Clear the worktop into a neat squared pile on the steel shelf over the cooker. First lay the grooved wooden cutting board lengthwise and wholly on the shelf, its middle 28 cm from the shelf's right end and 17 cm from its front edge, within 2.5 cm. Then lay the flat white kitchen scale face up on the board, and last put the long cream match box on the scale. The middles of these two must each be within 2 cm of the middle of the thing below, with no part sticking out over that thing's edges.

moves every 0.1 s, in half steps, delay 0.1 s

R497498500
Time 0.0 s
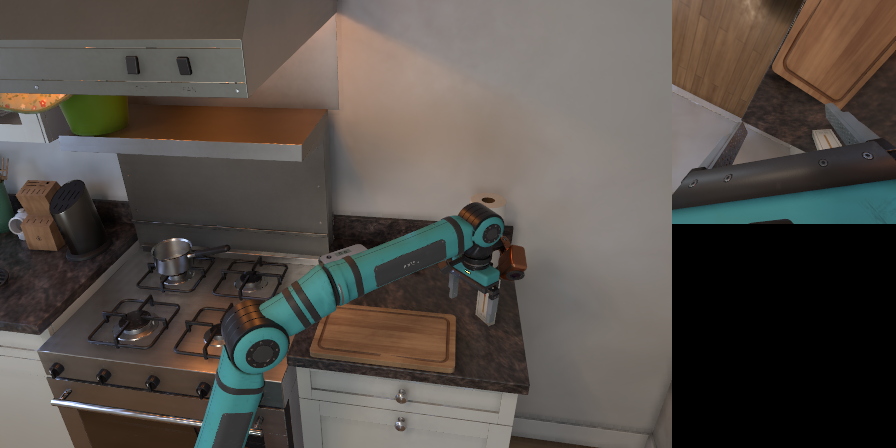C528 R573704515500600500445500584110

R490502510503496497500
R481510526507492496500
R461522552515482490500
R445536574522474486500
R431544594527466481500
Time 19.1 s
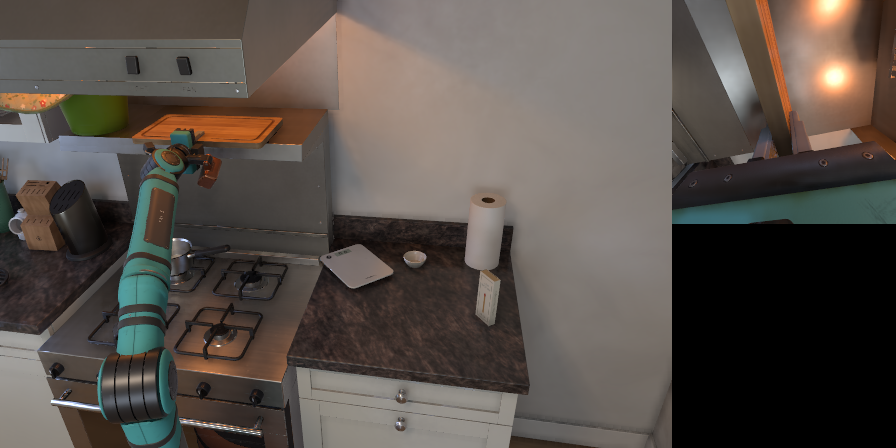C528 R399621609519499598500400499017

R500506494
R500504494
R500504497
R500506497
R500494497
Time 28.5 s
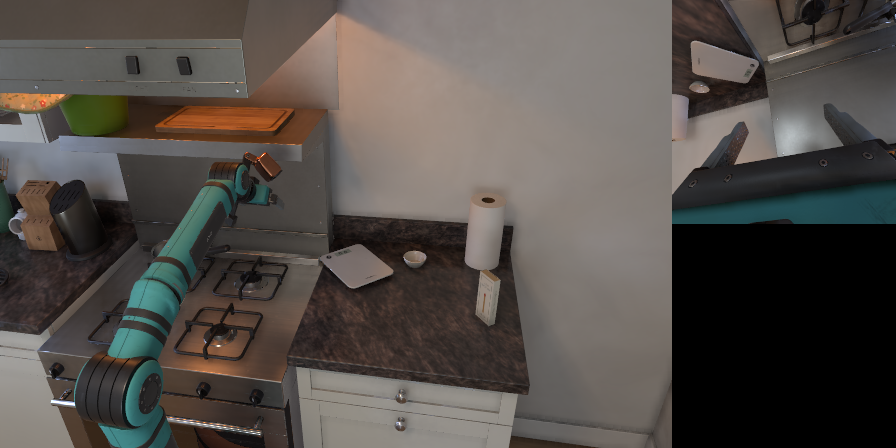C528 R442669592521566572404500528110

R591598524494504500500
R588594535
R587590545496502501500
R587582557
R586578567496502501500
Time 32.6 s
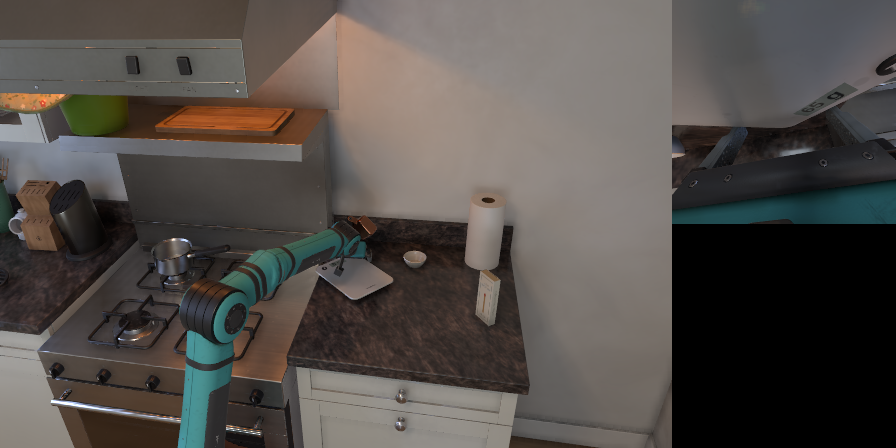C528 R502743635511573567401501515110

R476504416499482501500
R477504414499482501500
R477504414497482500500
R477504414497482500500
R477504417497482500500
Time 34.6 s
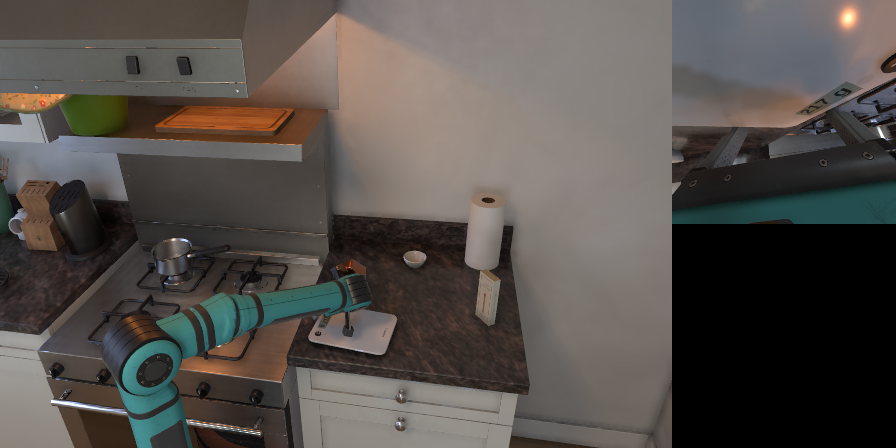C528 R486743565474573563408502460110

R492500439497488503500
R494500460
hold
hold
hold
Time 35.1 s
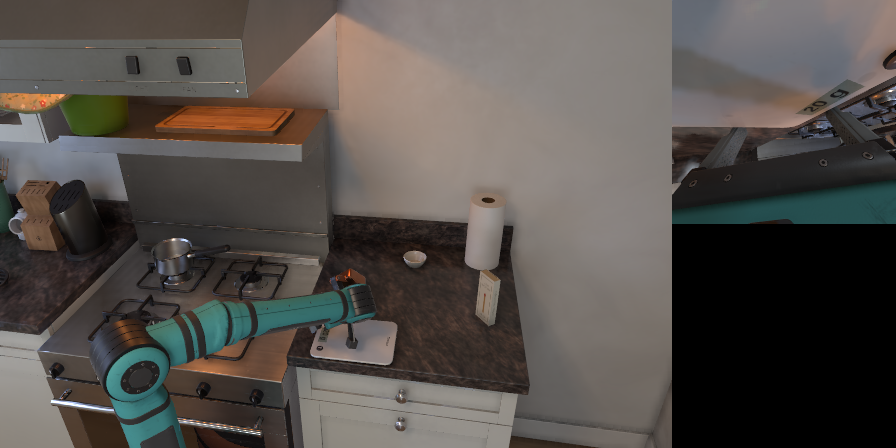C528 R485743553469573560412502452110

R501500479
R502500463
R505500449
R505500452
R502500466499502501500
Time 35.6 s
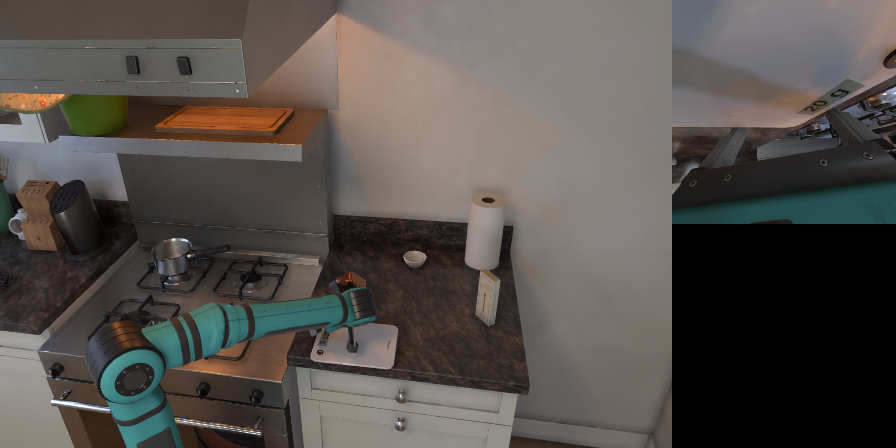C528 R485743548469574560412502452110

hold
hold
hold
R497478500
R497456500499504504494
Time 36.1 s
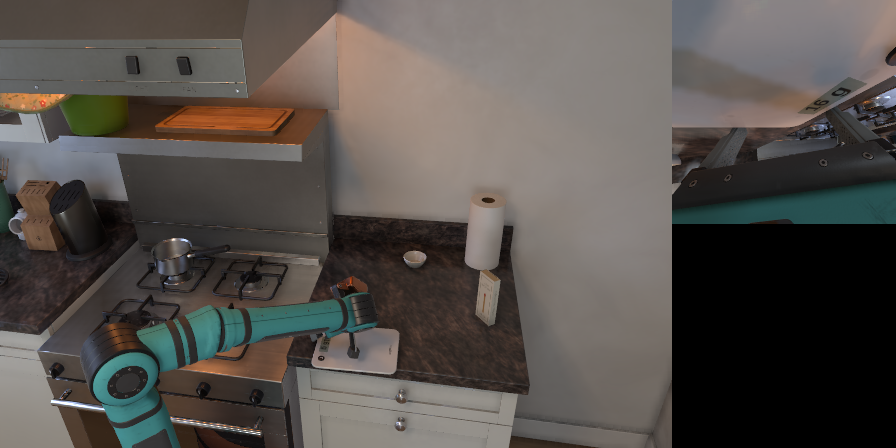C528 R486743544469574560412502453110

R498432490500512514500
R504426476505522527485
R509440459508534541500
R515458445509540548491
R517472439511544552500
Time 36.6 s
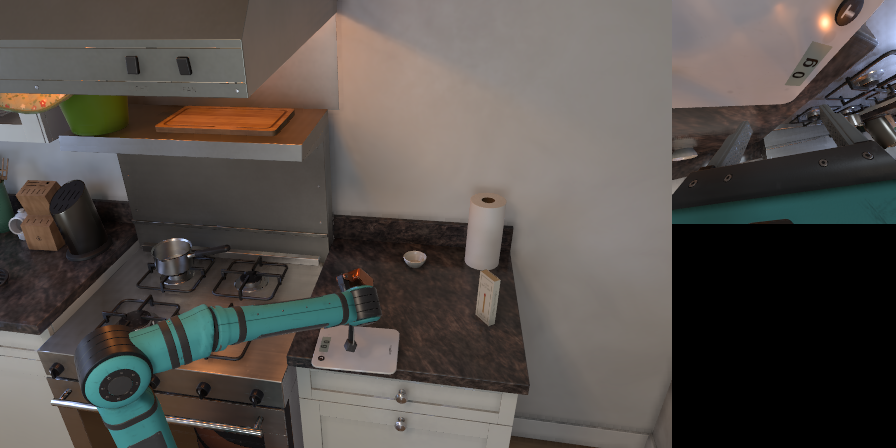C528 R486732541466568565408490463095

R519476437511544555491
R519478437511546555500
R520480439511544555491
R520480439509546554500
R520482439509544554494
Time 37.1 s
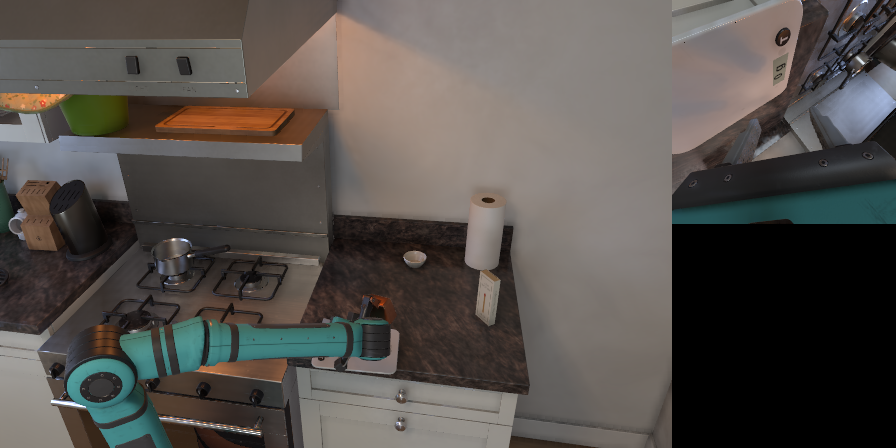C528 R491726527468548582412453493068

R519488437509544554500
R516496438509544554495
R513504438509546554500
R512510439509546554493
R508520440511546552500
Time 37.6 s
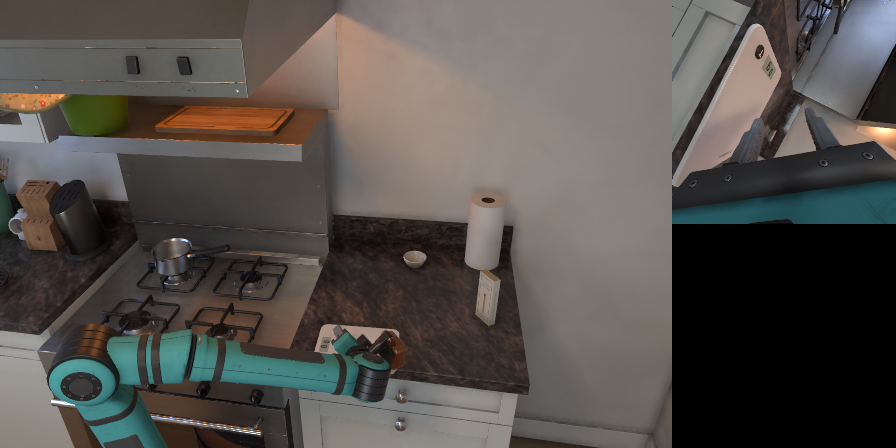C528 R496724514482530594441421514057

R508528440511544552500
R506536442509544554500
R506546445509544554500
R504566459508538544500
R502580477506528534500
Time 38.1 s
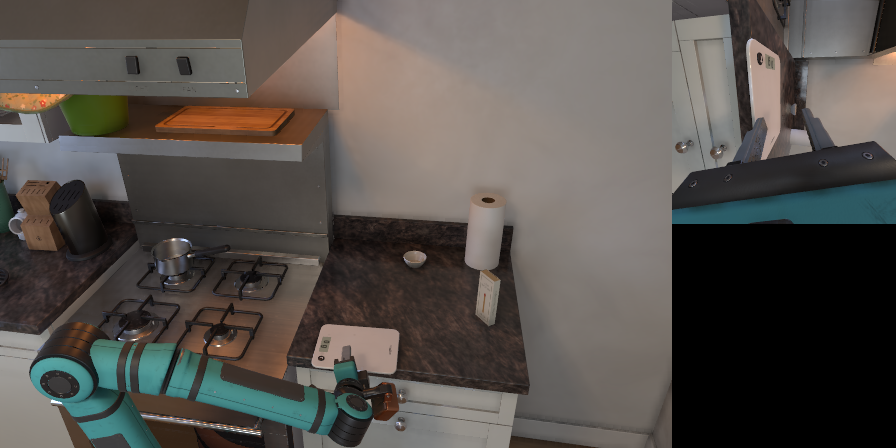C528 R498731501505520598485403520050

R503570503509516520500
R506544520511508508500
R503516520
hold
hold
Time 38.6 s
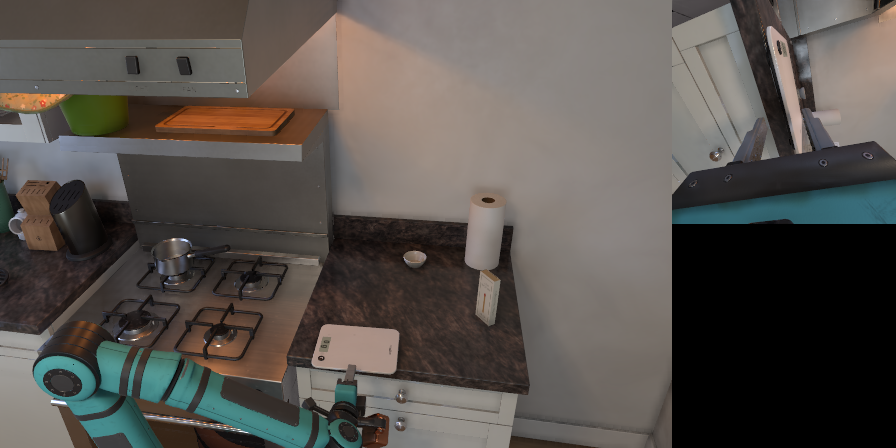C528 R499744500515514598503401514050

R497498500500500500500
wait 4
R499500501
hold
hold
R497498500
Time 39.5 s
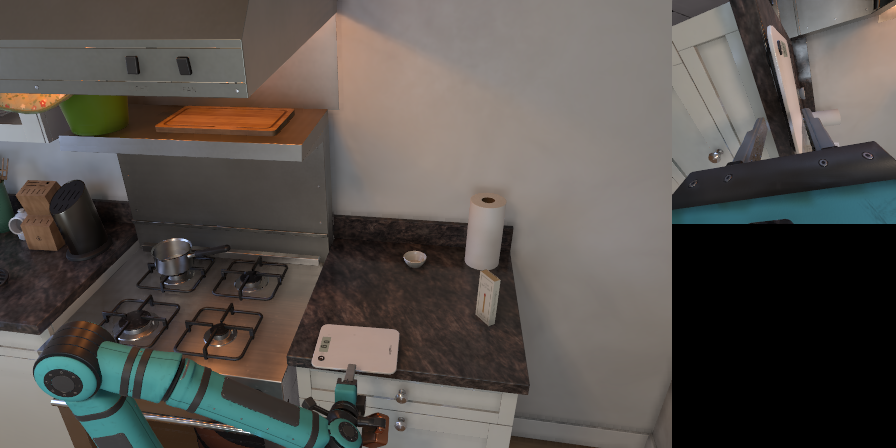C528 R499744501515514598503401514050

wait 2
R500498511504500499500
R500498525510500498493
R503498537513500498500
R503498540516500498493
R502498535514500497500
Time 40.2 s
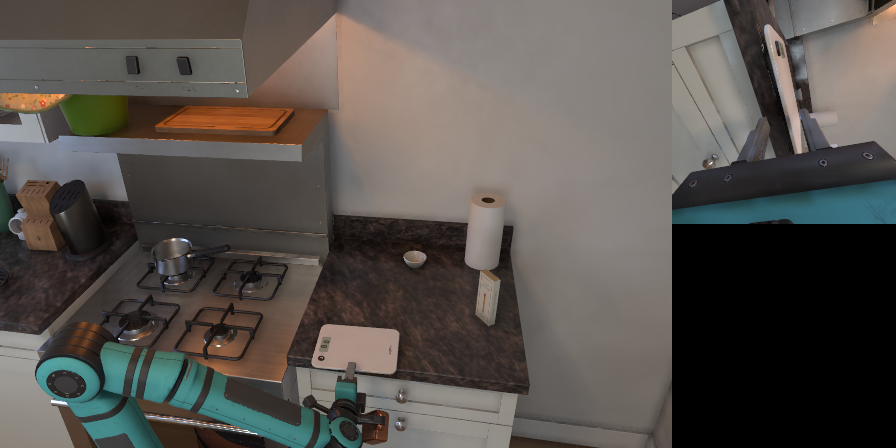C528 R499744505515509598502400509043

R502498530513502498500
hold
R499498507504500499500
R499498501
hold
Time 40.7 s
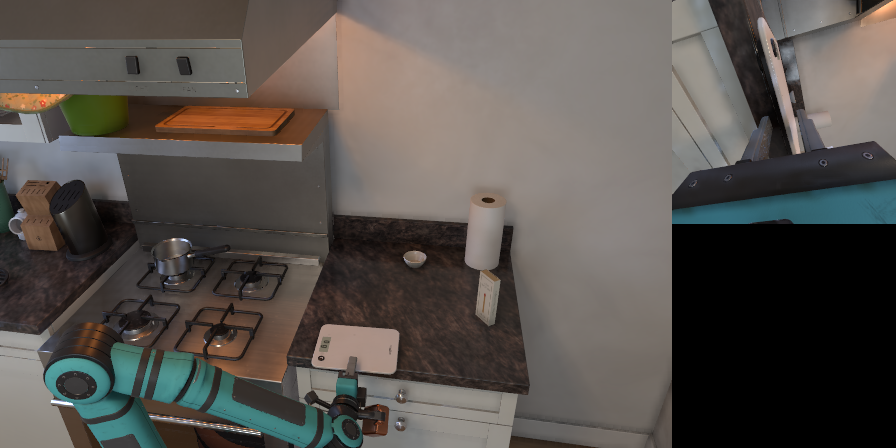C528 R500744511516502599501400502036

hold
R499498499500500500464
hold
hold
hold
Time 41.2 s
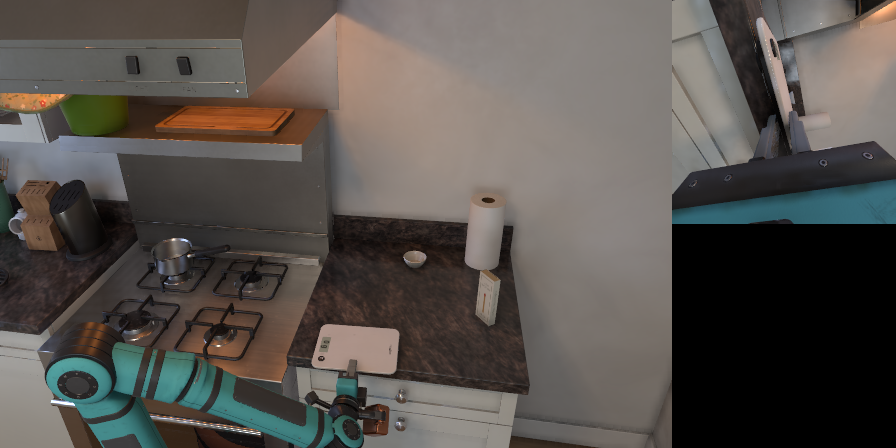C528 R500744511516501599500400501014

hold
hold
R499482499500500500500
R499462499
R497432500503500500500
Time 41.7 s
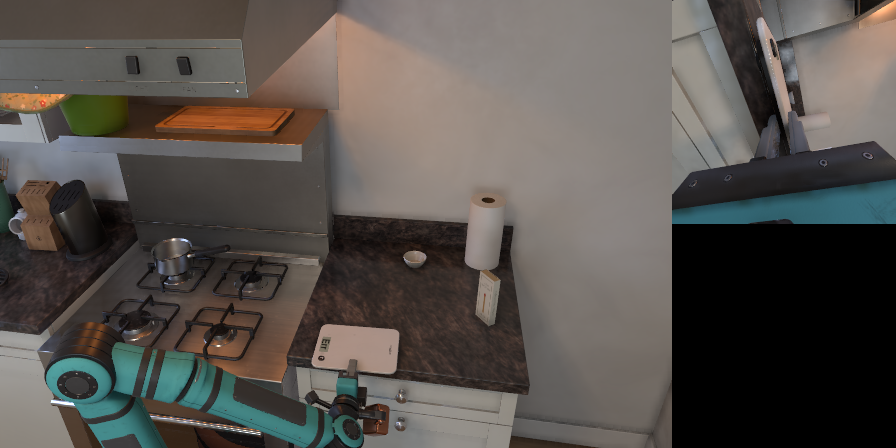C528 R500743511516502599501400502014

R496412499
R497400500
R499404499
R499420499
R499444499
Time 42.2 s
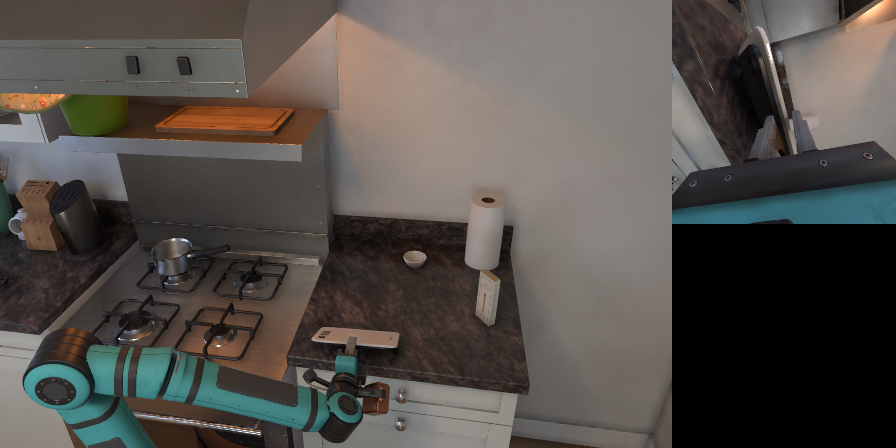C528 R500724511515501599501400500024

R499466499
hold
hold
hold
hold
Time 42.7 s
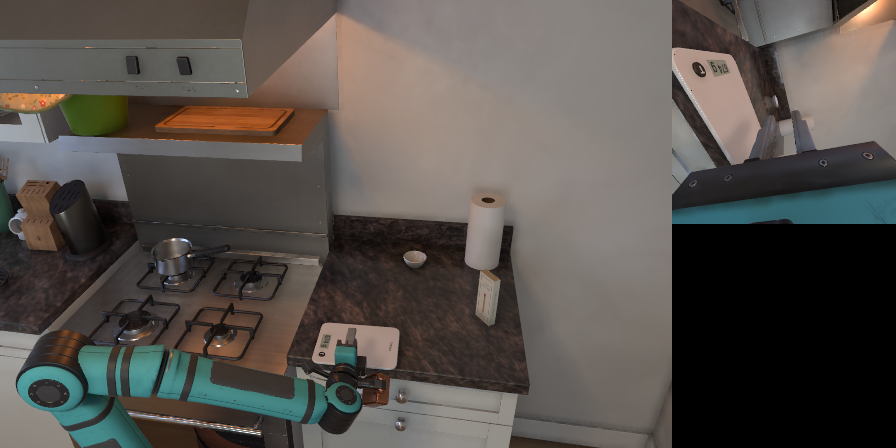C528 R500719511516500599501400500012

hold
hold
R501516484492500500522
R502536469482500502540
R502568455473500505538
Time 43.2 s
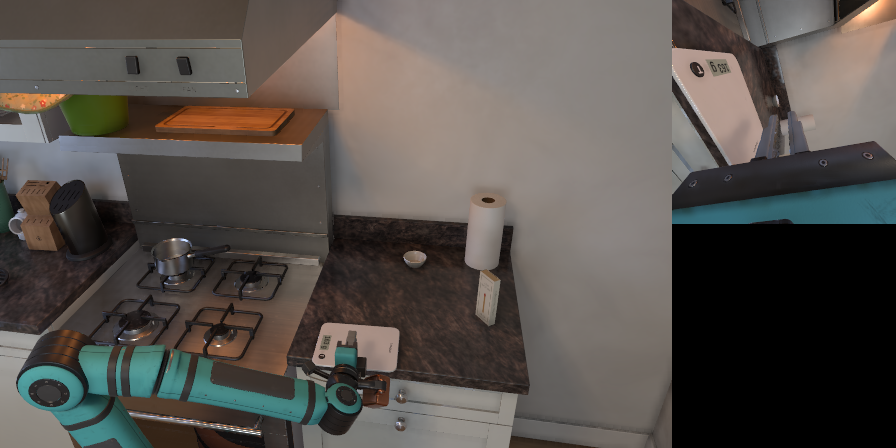C528 R500720509516503599501400502023

R498592448470500505500
R491604458479500505500
R484600473
R487572499500500500500
R493542516507500498500
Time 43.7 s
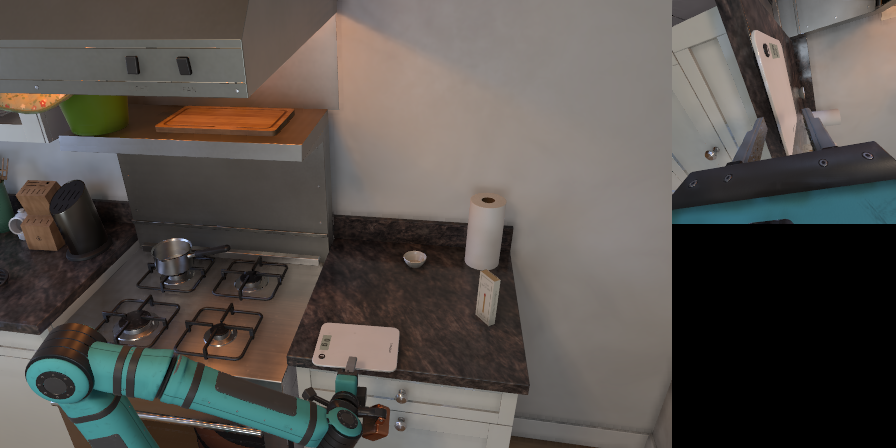C528 R499740501516518597503402517050

R499516518507500498500
hold
hold
hold
R502498518508500497496
R503498537517500497485
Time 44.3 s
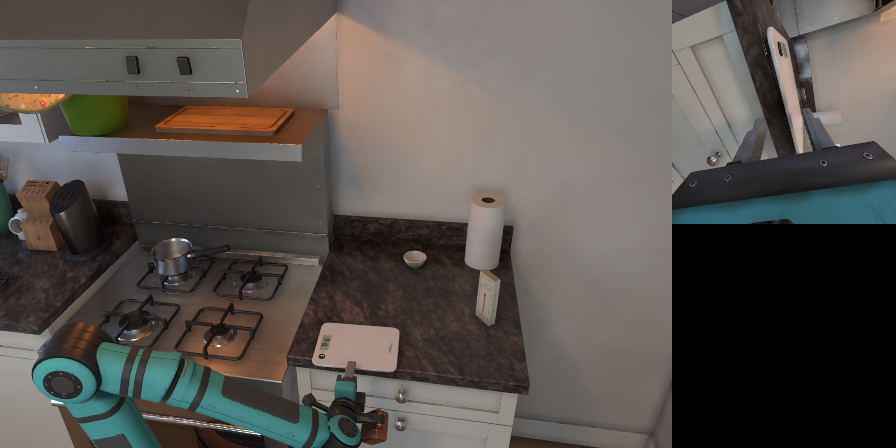C528 R499744504516514598503401514050

R506498548520500497500
R505498544518500498500
R503496528513500498500
hold
R499498501
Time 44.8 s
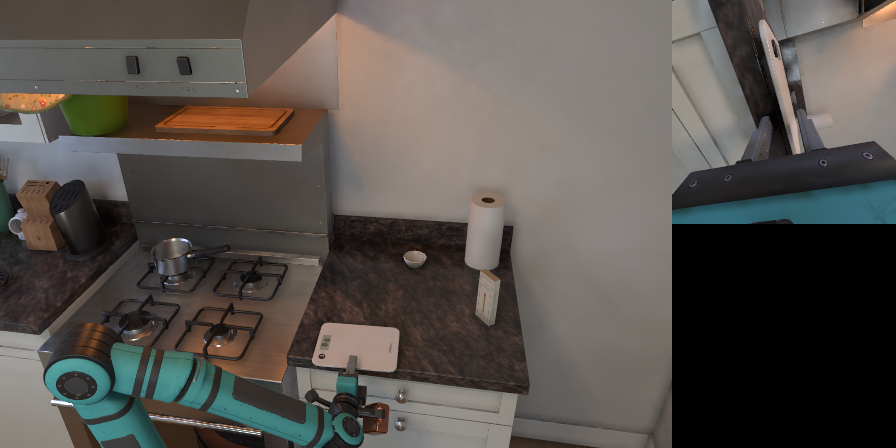C528 R500744512516502599501400502035

hold
R499498499500500500464
R499498499
hold
hold
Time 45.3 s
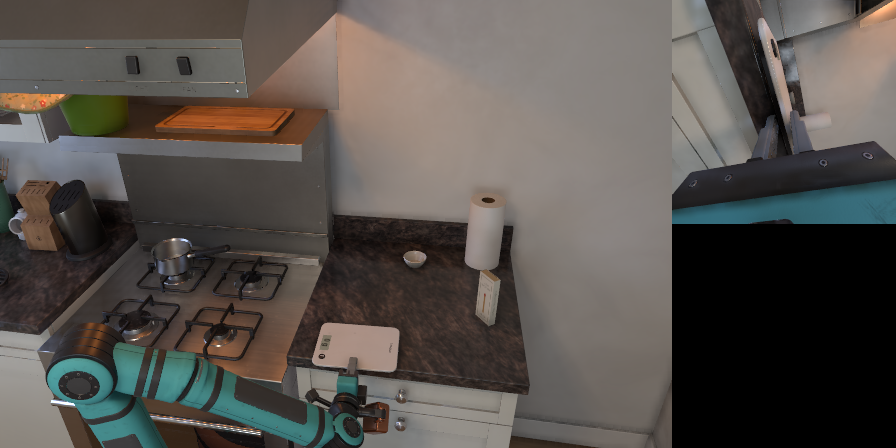C528 R500744512516501599501400501014

hold
hold
R497482500500500500500
R497462500
R497432500501500499500
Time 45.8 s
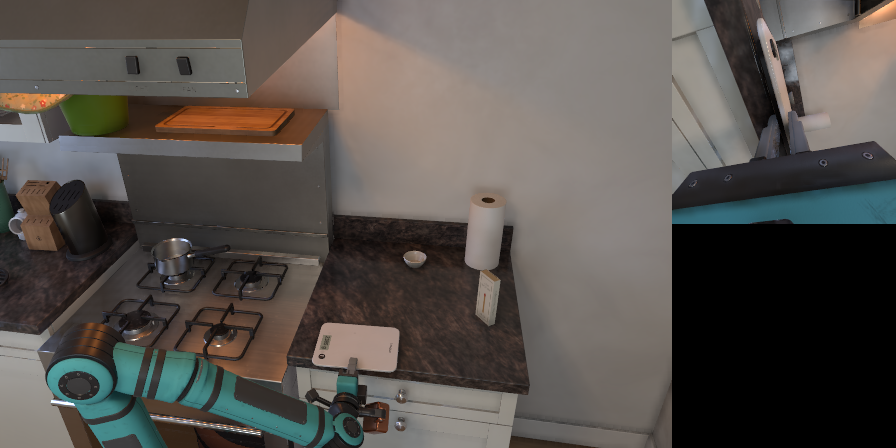C528 R500743512516501599501400501014

R499412499504500499500
R499400499
R499402499506500500500
R499418499
R499440499
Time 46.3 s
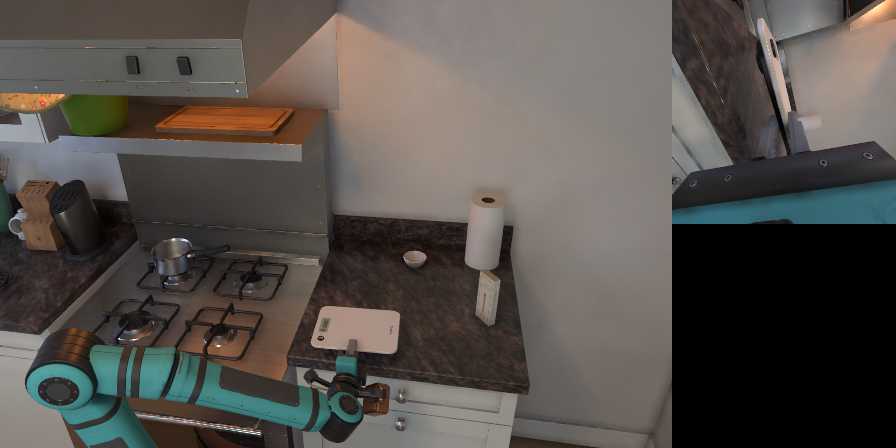C528 R500726512516502599501400501014

R499466499
hold
hold
hold
R490474504
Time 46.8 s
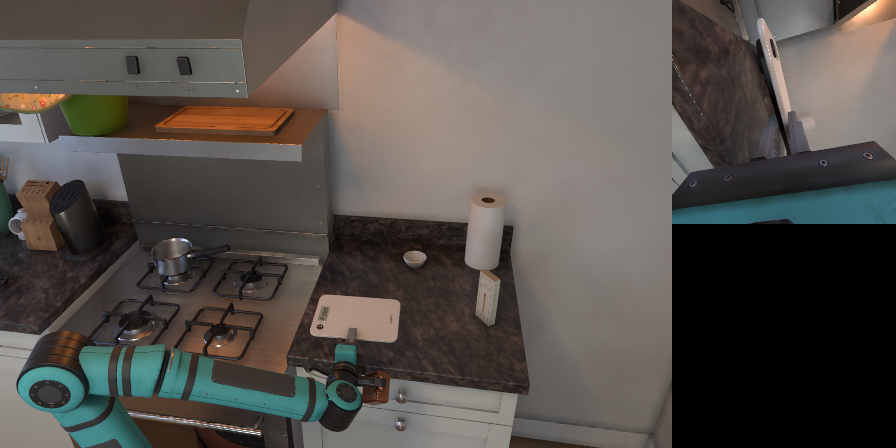C528 R500719512516501599501400500014

R482450510
R468416519504498499500
R459394525
R454378528
R452372529503498497500
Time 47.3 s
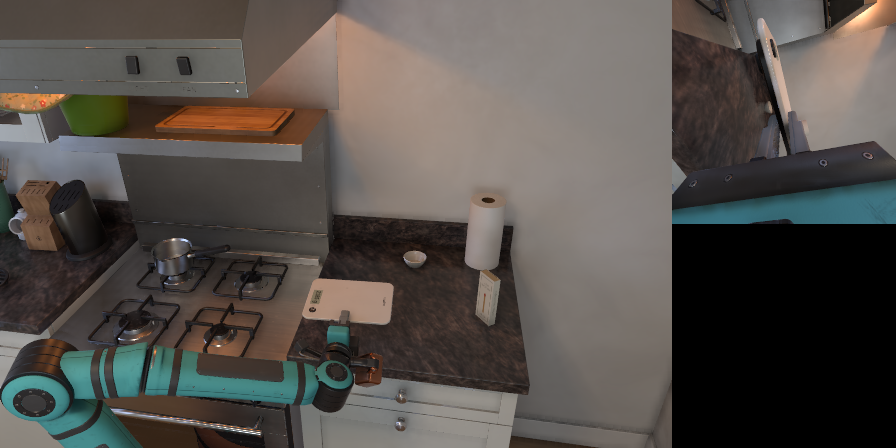C528 R495705516515500599501400500014

R451370528504496499500
R450370529
R451370528503496500500
R450370529
R451370530
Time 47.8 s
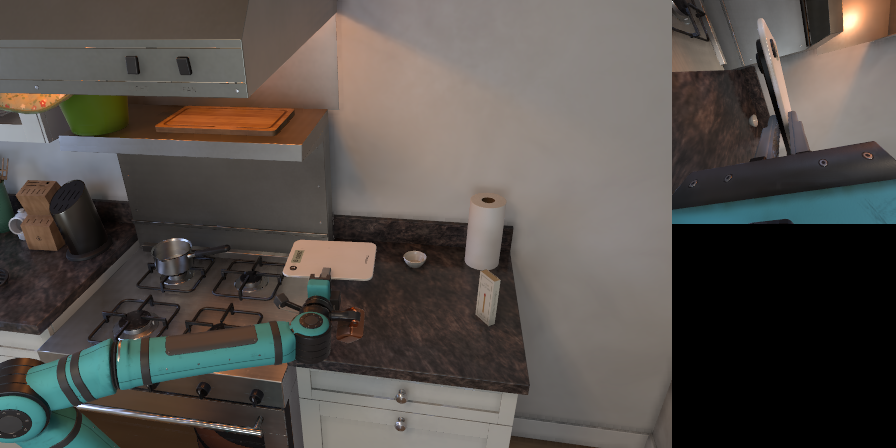C528 R484677523513501599501400501014

R450372532504498499500
R448372533
R445374539504496499500
R443378545
R440384550
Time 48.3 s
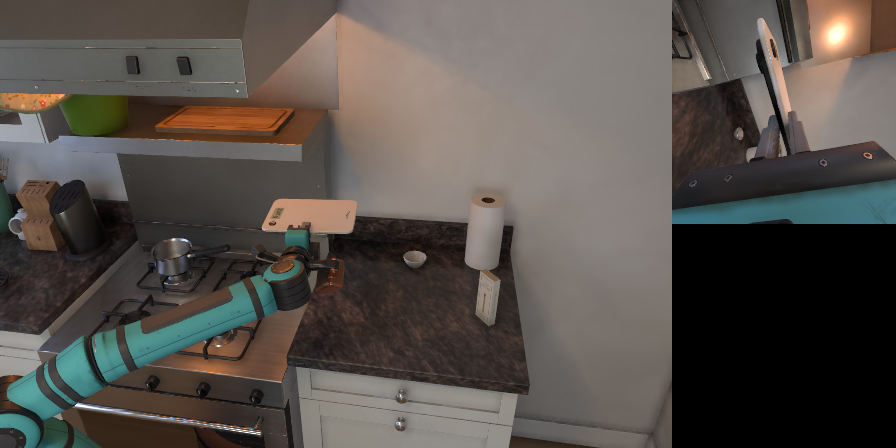C528 R473650531512501599500400501014

R437388556
R436392560
R435398567
R433404572
R430410577
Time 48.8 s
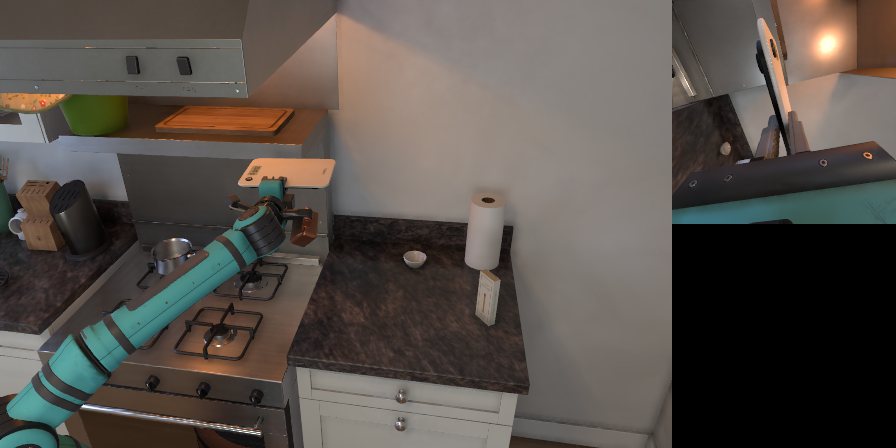C528 R460627545512501599500400501014

R431416580
R428420583503500500500
R426422587
R424422590
R422424592504500499500
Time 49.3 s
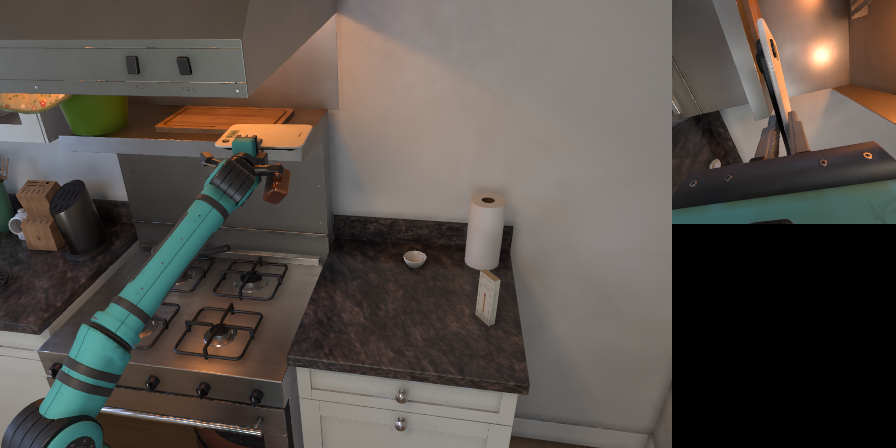C528 R445609563513501599500400501014

R421432596
R418444599504502499500
R414464603
R413480605506502500500
R411502603
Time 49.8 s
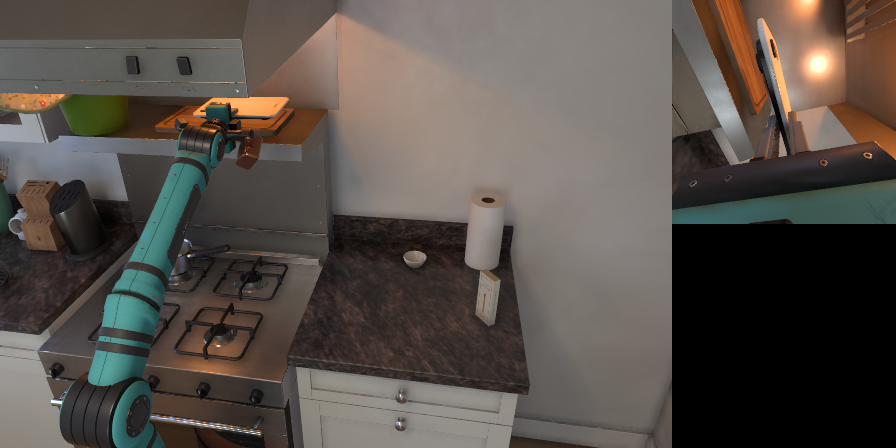C528 R428597584515501599500400501014

R414520603503502500500
R415536602503502500500
R418544599501504499500
R424550596504504499500
R431550592
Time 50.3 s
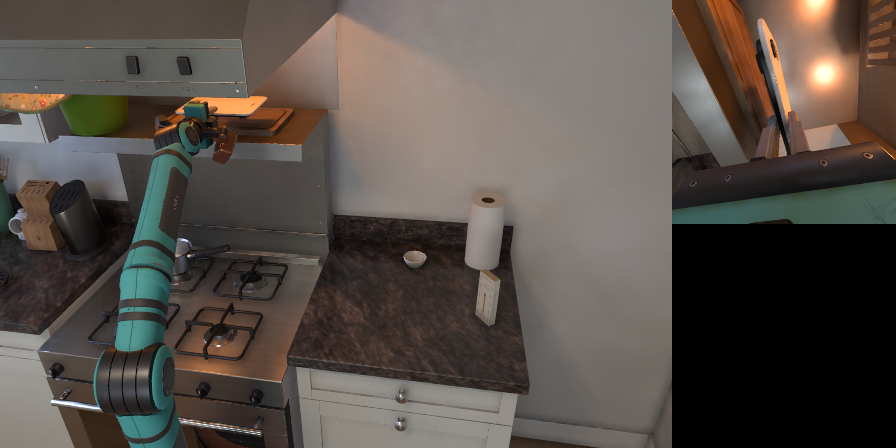C528 R410604608518500598500400500014

R450548580503502500500
R473540565
R495532548
R503524537
R505514521
